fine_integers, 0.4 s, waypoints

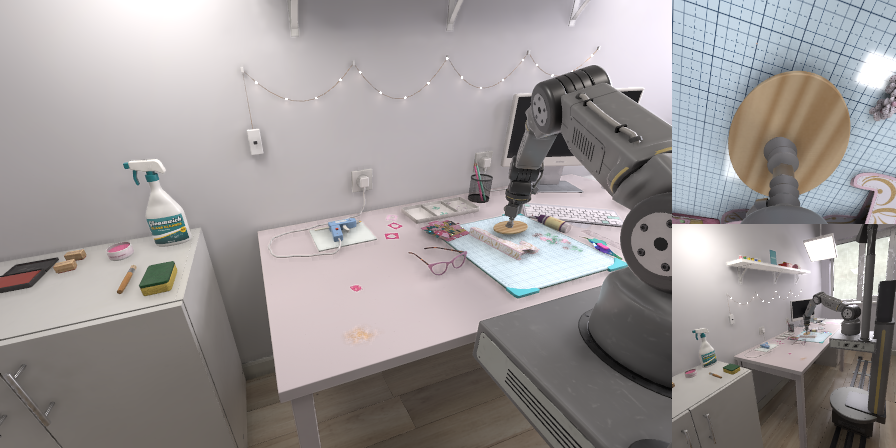R 580 -283 22, 4 -2 -100, -85 -52 -3, 0. Base. Camera -103 476 501, 87 -22 -45, -28 -96 -6
57955,-28297,2223,-27345,15380,-759,0,0,0,0

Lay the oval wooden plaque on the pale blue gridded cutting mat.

57903,-28232,614,-27345,15388,-461,4000,2,-2,0
